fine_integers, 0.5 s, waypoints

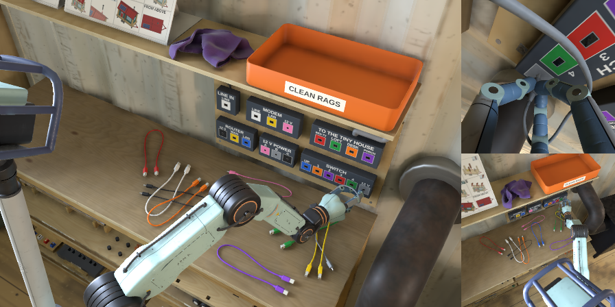R 717 -356 142, 91 -42 -4, 11 15 98, 2, tips 0 -11 146, 3 1 142, -8 9 147. Base. Camera -347 -514 1298, 61 37 -70, 51 -86 0
71672,-35574,14163,13094,10203,7365,202,0,-1136,14628,279,146,14234,-845,923,14707,0,0,0

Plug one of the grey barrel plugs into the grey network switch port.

71037,-35813,14058,13087,10233,7381,0,0,155,13938,-521,-306,13707,700,-419,13654,-3,1,0
